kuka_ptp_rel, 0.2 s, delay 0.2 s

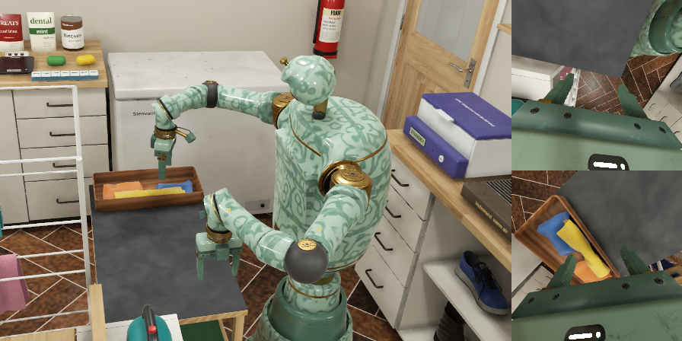R joints 86 54 -73 110 130 -125 -60, 459 -264 165, 0 -1 -100, 35 94 -1, 80. L joints 97 54 -94 125 120 -104 14, 394 216 123, -1 -1 -100, -100 -1 1, 80. Torso joints 319. Base. Camera 712 1371 1132, -28 -82 -50, -96 28 8

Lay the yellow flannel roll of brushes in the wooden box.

R: PTP_REL {A1 2.37, A2 -2.05, A3 -2.49, A4 2.75, A5 0.56, A6 1.85, A7 10.72}
